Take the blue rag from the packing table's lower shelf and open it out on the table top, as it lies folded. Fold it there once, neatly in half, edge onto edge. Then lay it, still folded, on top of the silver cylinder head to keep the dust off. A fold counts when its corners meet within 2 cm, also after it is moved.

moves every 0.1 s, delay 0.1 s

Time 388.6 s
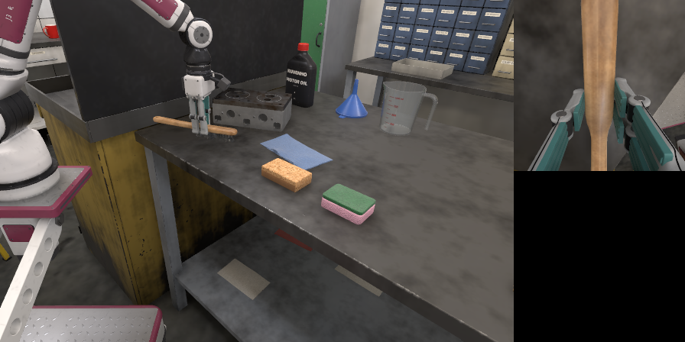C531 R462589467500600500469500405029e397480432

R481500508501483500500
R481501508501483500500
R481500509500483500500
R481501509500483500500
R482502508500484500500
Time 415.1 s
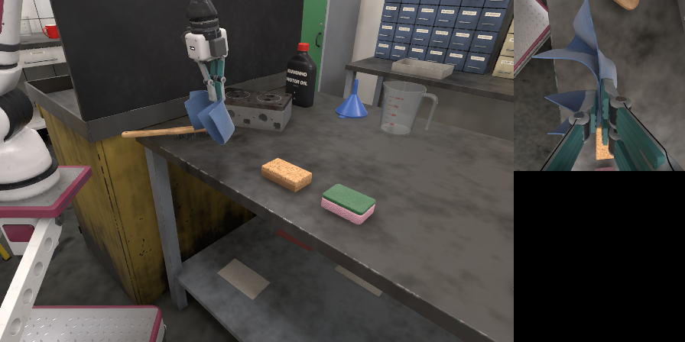C531 R474560447507600507570490571003e386475432

R501496500494500506500
hold
hold
R499499500500500500500
hold
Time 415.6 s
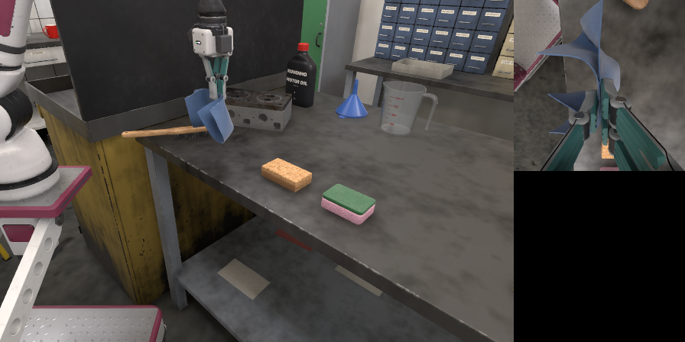C531 R475560447500600500570500571003e391477435

hold
R499498499
hold
hold
hold
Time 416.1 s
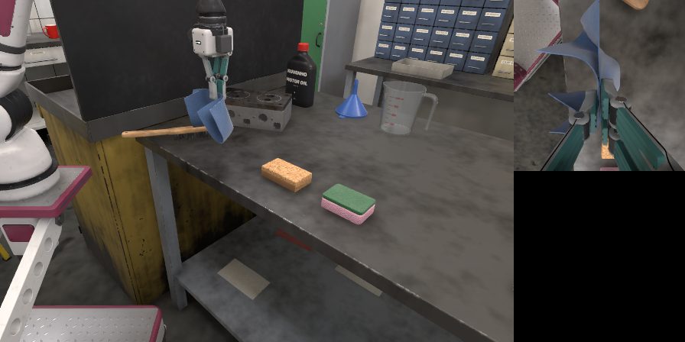C531 R475560447500600500570500571003e391477435

hold
hold
hold
hold
hold
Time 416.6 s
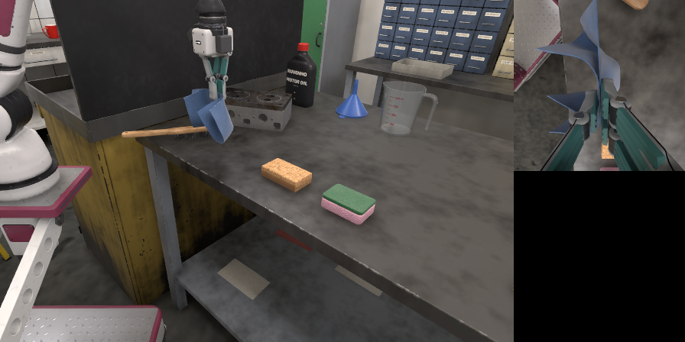C531 R475560447500600500570500571003e391477435

hold
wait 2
R501499505500498500500
R503499511500495500500
R506500518500492500500
R509500524500490500500
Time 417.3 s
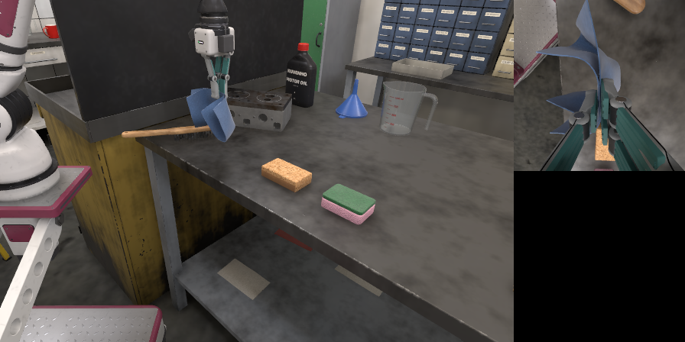C531 R476560451500600500567500575003e392477436

R510501527500489500500
R509501527501488500500
R509500526501488500500
R509500526500488500500
R509501527500489500500
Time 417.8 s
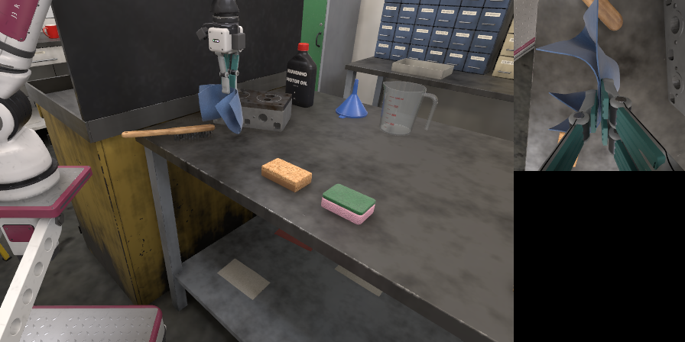C531 R481561466499600500549500587003e399482441

R509500526501489499500
R509500526501490499500
R509501527500491500500e515512509
R509503527500493500500e515514510
R508503525500496500500e513513511
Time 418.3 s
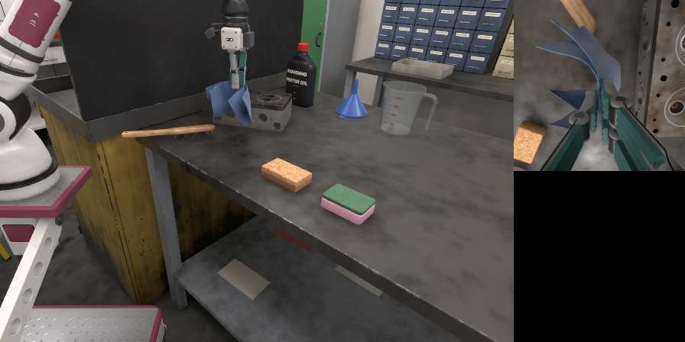C531 R487562481499600500531500595003e407488447

R506503523
R506503520
R505505517
R504506515
R504506515
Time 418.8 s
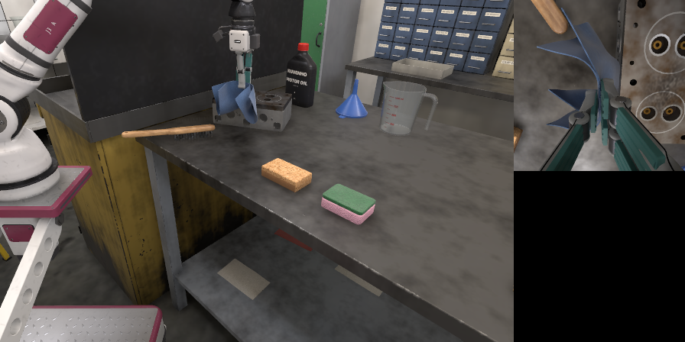C531 R491566493499600499530501596003e413494453

R504506515
R504507515501499499500
R504507515
R504506515
R504505515
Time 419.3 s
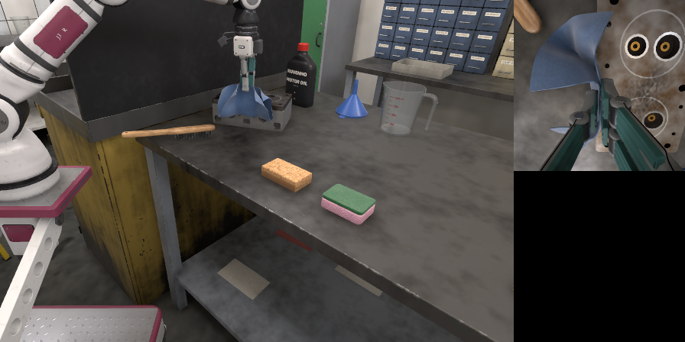C531 R493570502500600500529500596003e417500458

R504504514
R503503512
R502502509
R501501507
R501499503
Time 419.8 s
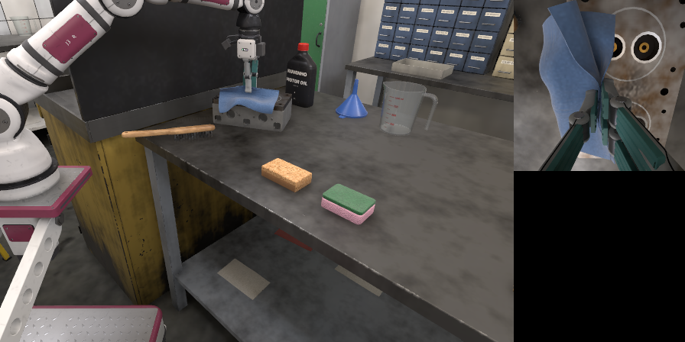C531 R495573509500600500529500596003e420506464

hold
hold
hold
hold
hold
hold
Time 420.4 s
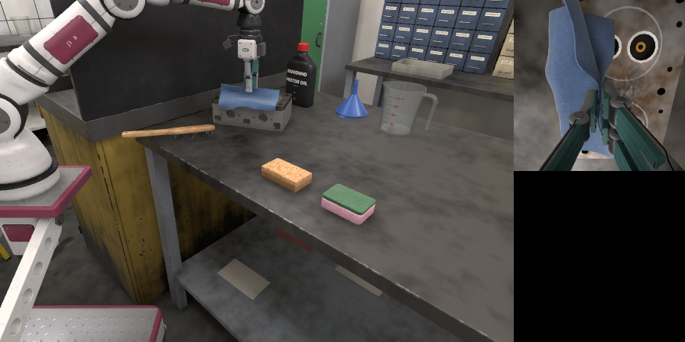C531 R496573509500600500529500596003e420507464

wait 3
R500498501500501500500
R501499504
R502500507
R503500509
R504500512
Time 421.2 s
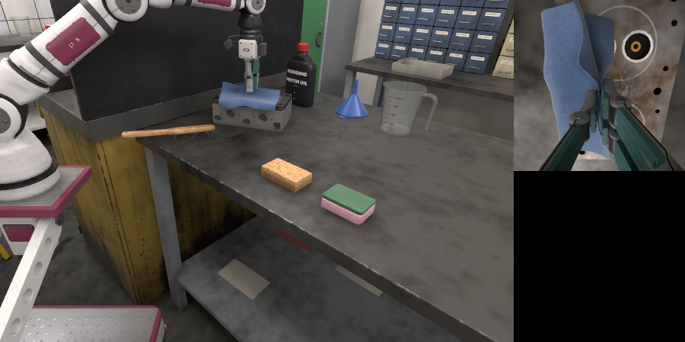C531 R496574511500600500530500596003e421509466

R503501513
R503502512
R504502511
R504502512
R503502511
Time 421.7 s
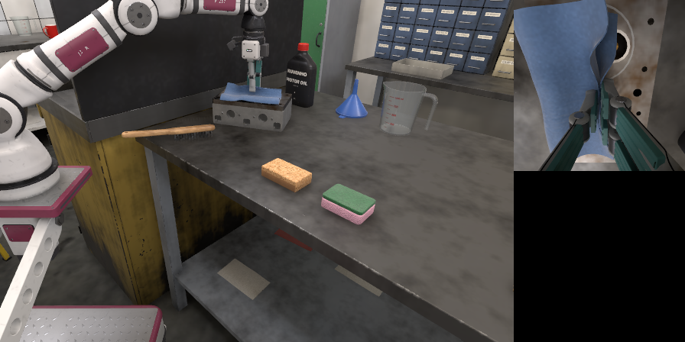C531 R499575518500600500530500596003e425518471

R502502509501500500500
R502502507502501500500
R501502506
R500502505502500499500
hold
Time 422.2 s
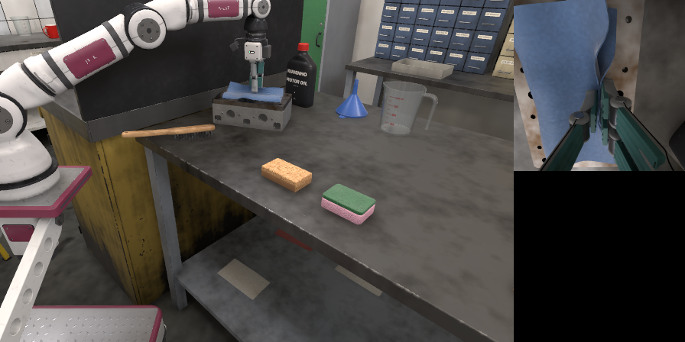C531 R500577523500600501530499595003e427526475

hold
hold
R499500499
R500499500501499500511
R500498502502499500500
R501497503503499499521
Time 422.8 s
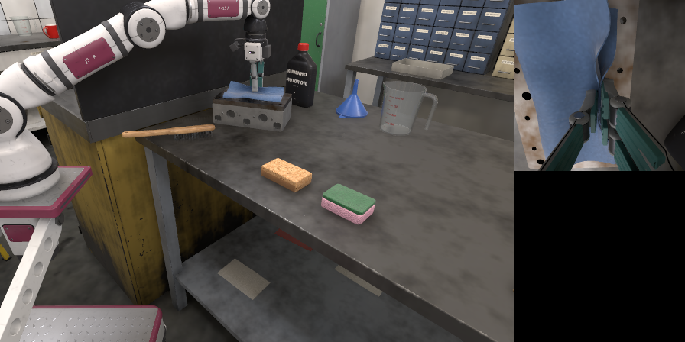C531 R500577525501600503529497596003e427525475

R501496504504500499500
R501495505504500499529
R501495506504500499500
R502495507504500499507
R502495507504500498500
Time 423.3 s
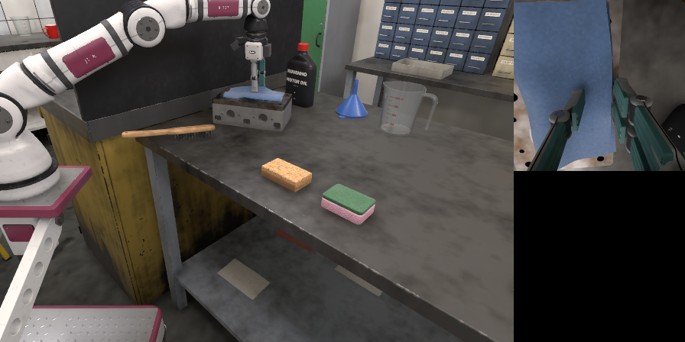C531 R501576528502599510529490595034e427524474

R501495506504500498500
R501492504504500499500
R501493503
R500495502501500500500
hold
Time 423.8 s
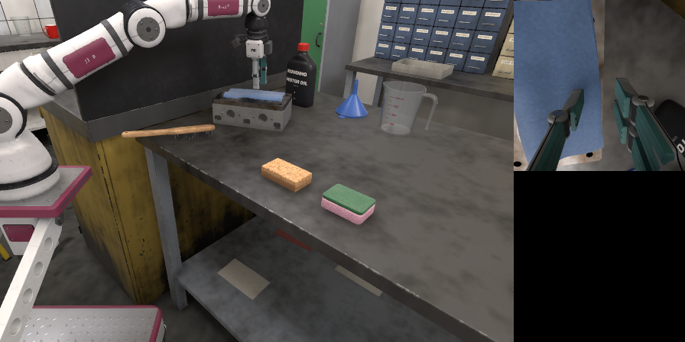C531 R503574531504599515529484594034e427524474

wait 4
R499497498
hold
hold
hold
R497486495500500499521
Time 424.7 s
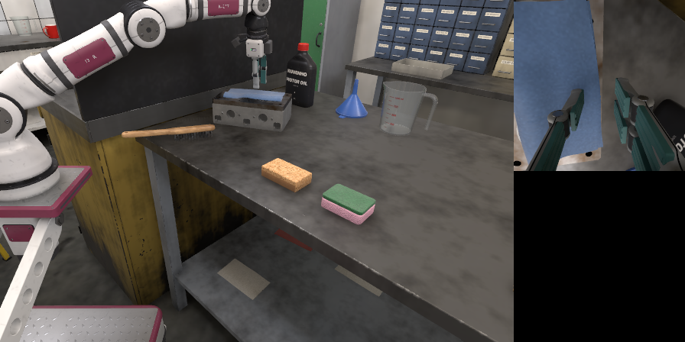C531 R503574531504599516529484594034e427525474

R494475491500500499540
R483466486500500500540
R472467484499500501540
R464465482498500500534
R462471483497500500530
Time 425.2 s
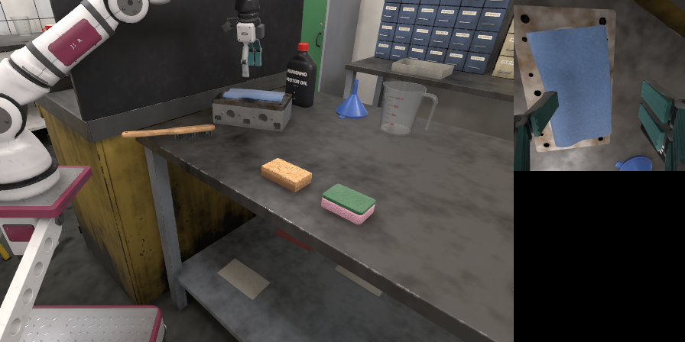C531 R494560525504599515529485595094e420510468

R470478487
R480485491499500501500
R490492495499500501500
hold
R499498499
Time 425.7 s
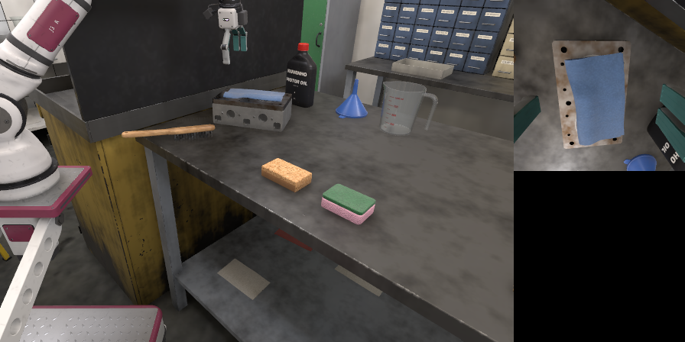C531 R483552520504599512529487595118e408494462

hold
R499498499500499500462
R501499498500496500500
R503500497499492500500e507505497
R504502496499487499500
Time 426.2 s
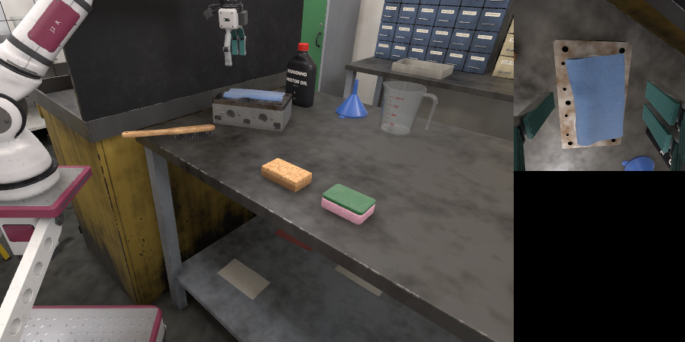C531 R483553520503599512525488596084e409495462

R505503495499484499500
R505504495498483500500
R505503495498482500500
R505503495499482499500
R505503495499482499500
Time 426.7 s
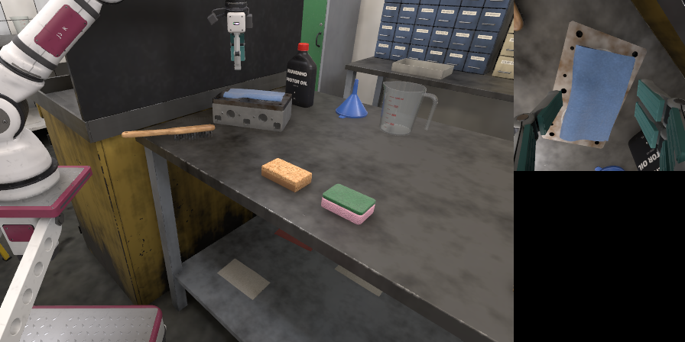C531 R486555518501600509494491599080e414498461

R505503495499482499500
R505503495498483499500
R506503494498483499500
R506503495499483499500
R506504495499482499500
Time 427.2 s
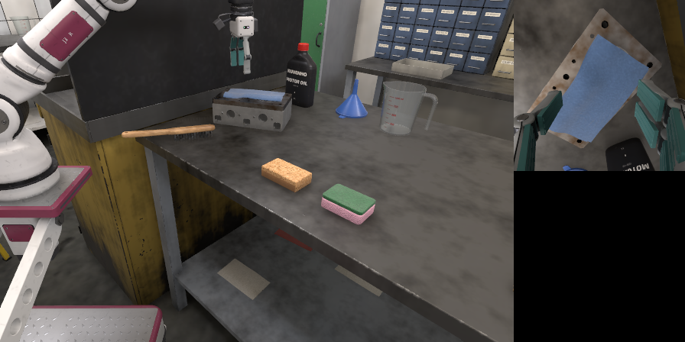C531 R490558515500600507461494592080e418502461

R505504495498482499500
R505503495498483499500
R505503495498483499500
R505504495499483499500
R505503495499483499497
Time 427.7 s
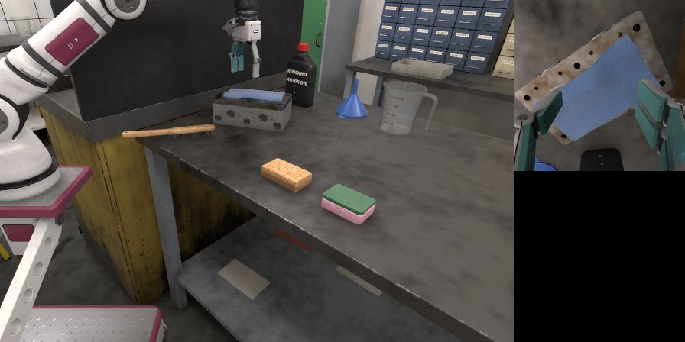C531 R493561513499600503433497574080e421506462

R505504495498482499500
R505506496498482500500
R505508495499483499500
R504510495499483499491
R501512497499484499500
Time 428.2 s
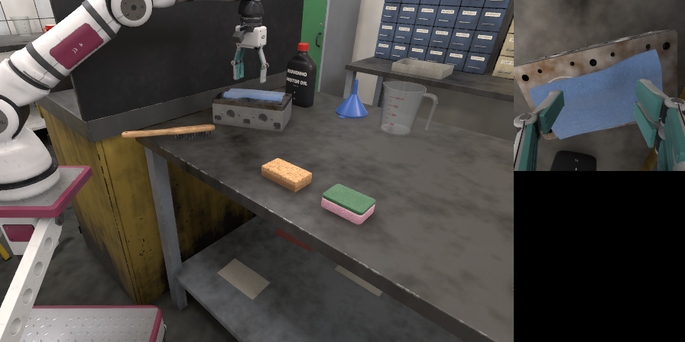C531 R496566511500600500412500547074e424510462

R500515498500487500495
R499513498500491500500
R500510498500494500500
R499504499
hold
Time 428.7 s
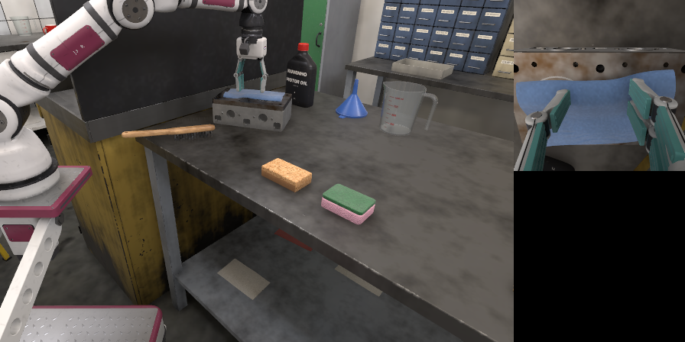C531 R497574510499600500404500529064e425511461

hold
hold
R499501500
R499504500501500499500
R499505501e502501496
R500503501
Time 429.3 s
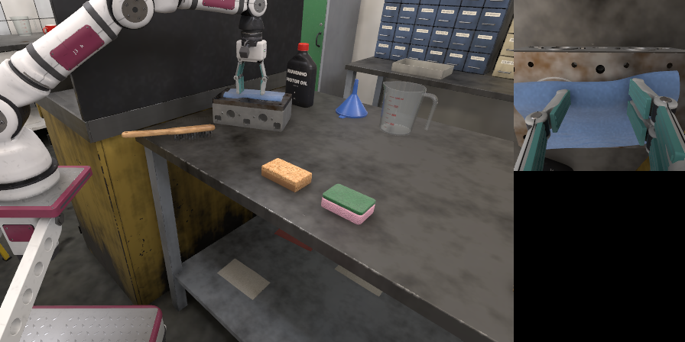C531 R497575511500600500404500529064e425511460

R500504501
R500503500
R499504501
R499503501
R499501500
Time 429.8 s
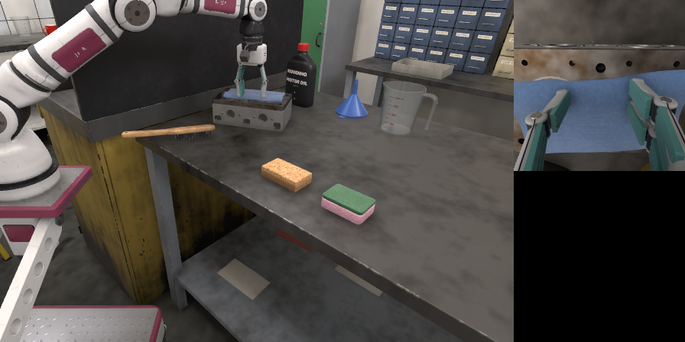C531 R497579512500600500404500529064e426512460

R500499500
hold
R499499499
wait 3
R499500499
R499501499499500500500
R498501498
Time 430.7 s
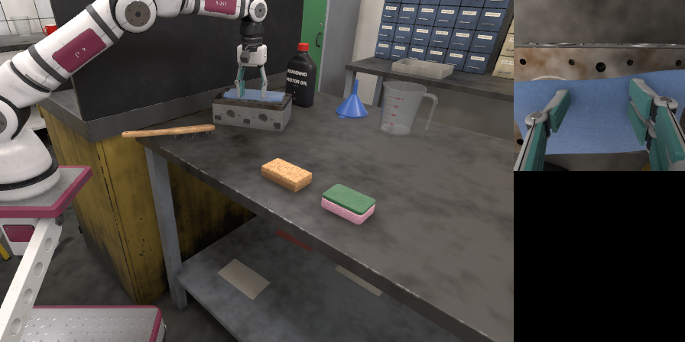C531 R497579512500600501404500529064e426513460

R498501496500501500500
R498501495500503500500
R498500494500503500500
R498500494500503500500
R498500494499503500500
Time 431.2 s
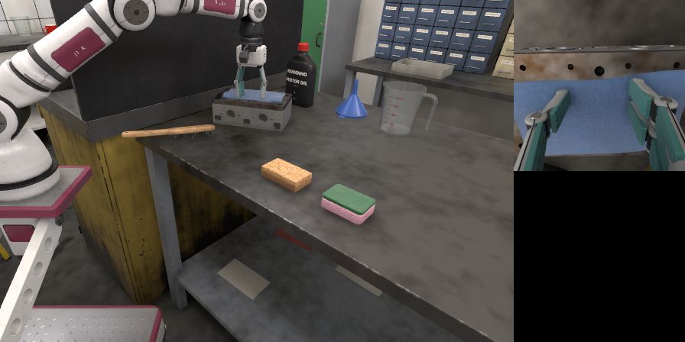C531 R497579511500600500405500532064e426511459

R498500494499503500500
R498500495
R499500497500501500500
R499500498
hold
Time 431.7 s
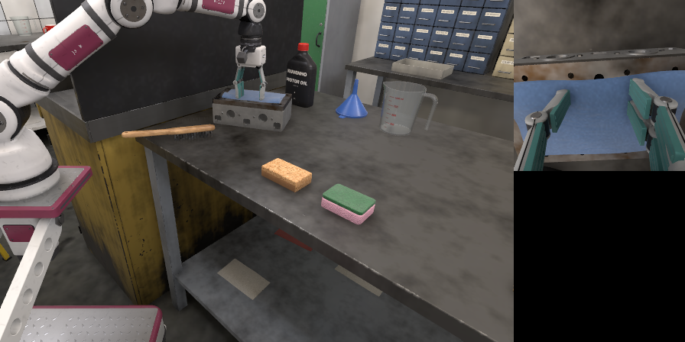C531 R496579509500600500407500536064e425510458

hold
R499491498500500500503
R499480498500500500515
R499467499500499500500
R498460499500498500528
R498457499500497500500
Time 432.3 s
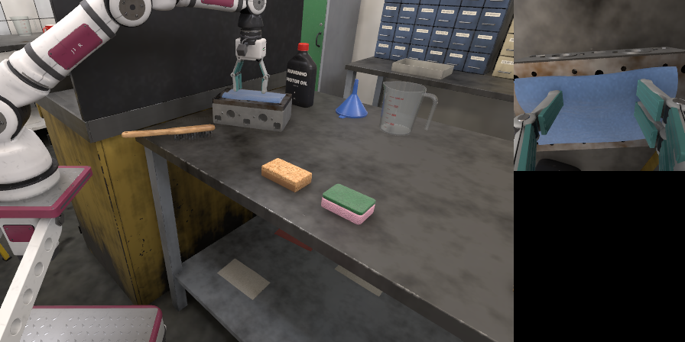C531 R496572509500600500407500536079e425509459

R498459499500496500528
R498468499499496500500
R498479499499497500500
R499490499
R499495499
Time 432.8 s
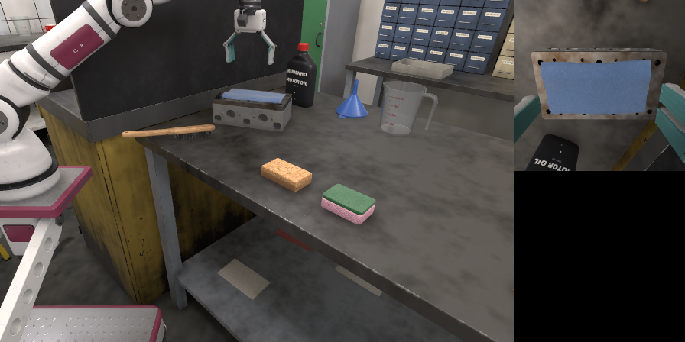C531 R496554509500600500405500530117e424510462

hold
hold
R496499497500496500462
R492499494500491500500
R488499492501487500500
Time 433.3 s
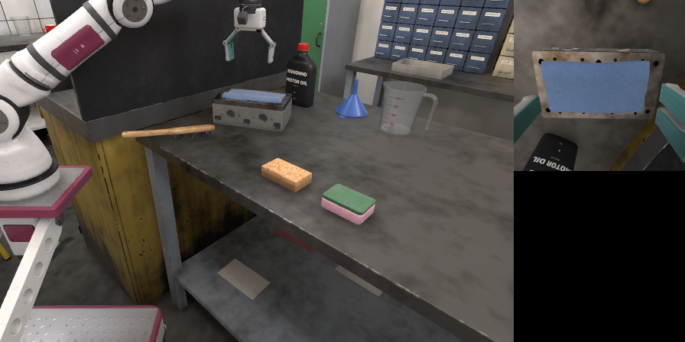C531 R495553509500600499404500527114e424510462

R485500491501484500500
R484500490500483500500
R484500489500483500500
R484500490500483500500
R484499489500483500500
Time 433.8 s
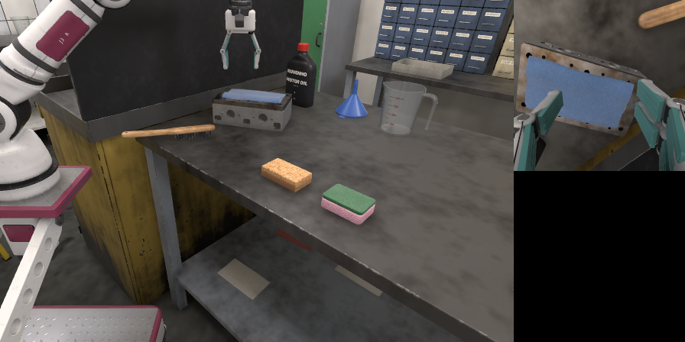C531 R488554504500600500400500498079e417499453

R485500490501483500500
R485500489501482500500e491488483
R484500490500482500500e491489484
R484500490500483500500
R485500490500483500500
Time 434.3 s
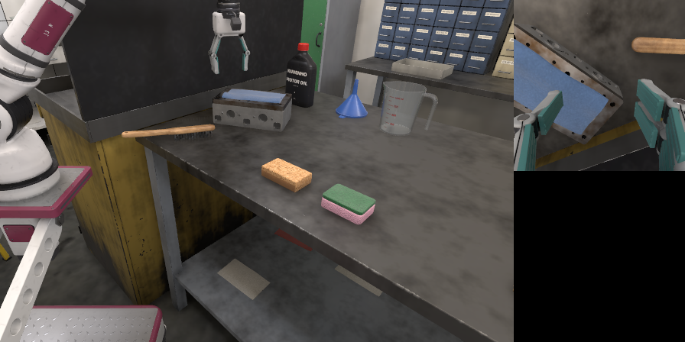C531 R480556499500600500406500465080e411491444

R484501489500483500500
R484502490500483500500
R484502489500483500497
R484504489500482500500
R484505489500482500497
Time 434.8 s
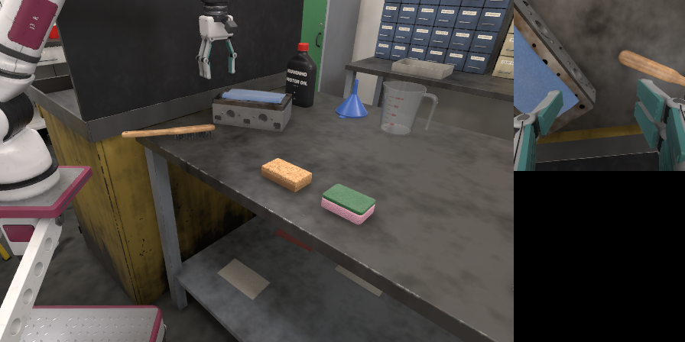C531 R472558494500600500423500436078e405485438

R484506489500483501500
R484508489500483501497
R484509489500483500500
R483510489500483500497
R483510489500483500500
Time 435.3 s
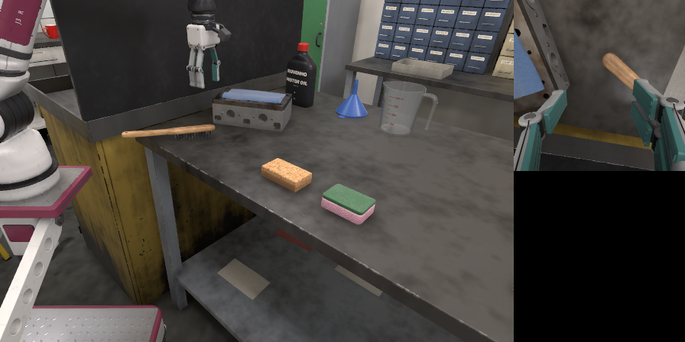C531 R463563488500600500448500414072e399481432

R483511489501483500497
R483511489500483500500
R483511489500483500496e492496490
R484511489500483500500
R484511488500483500497
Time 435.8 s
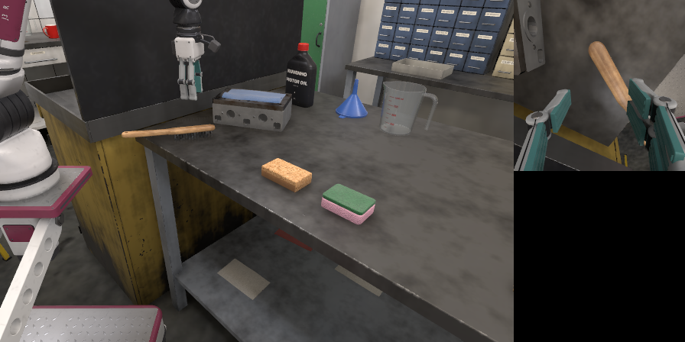C531 R454570482500600500479500402061e393478428

R483513489500482500500
R484516490500483500496
R485522490500483500500
R487528492500483500500
R492532494500487500500
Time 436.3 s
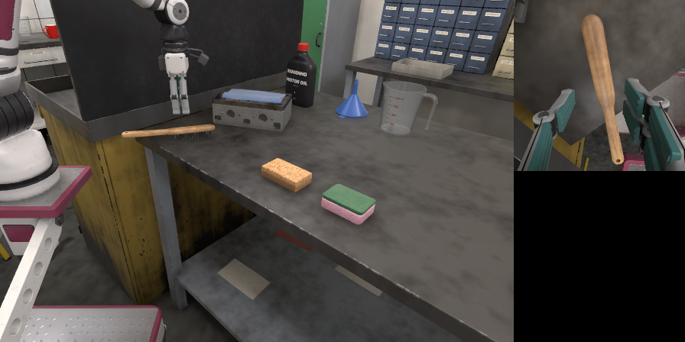C531 R446579477500600500512500401054e389476424

R496532497500492500500
R499526499500495500500
R500517500501497500497
R499507500
hold
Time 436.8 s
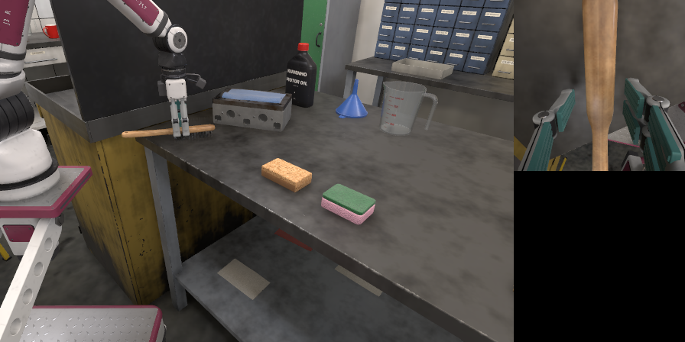C531 R444595475500600500528500404054e398480423

R500498499
hold
hold
hold
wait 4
R500499499499500500489
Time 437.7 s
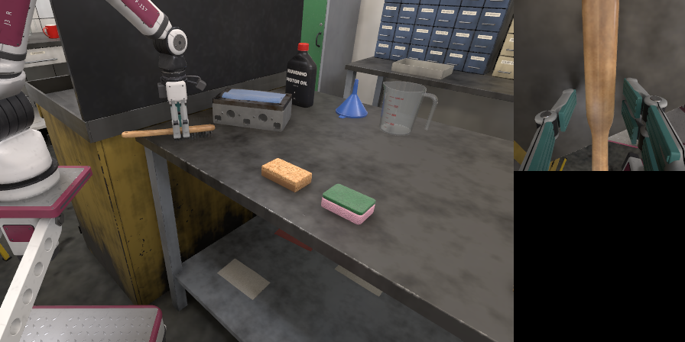C531 R444596475500600501528501404051e398480423

R500499499499499500479
hold
hold
hold
R499498499500500500492
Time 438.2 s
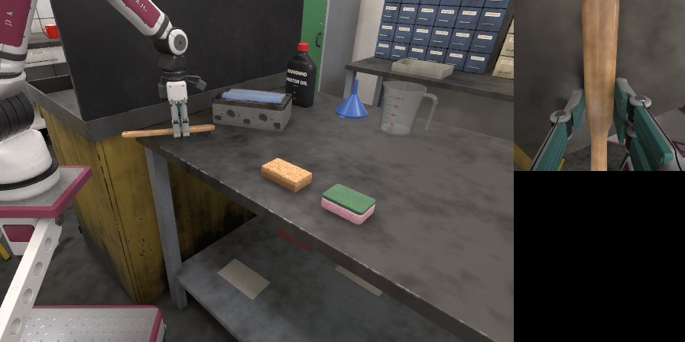C531 R444596475500600500529500404030e398481424

hold
hold
R500498500500500500490
hold
hold
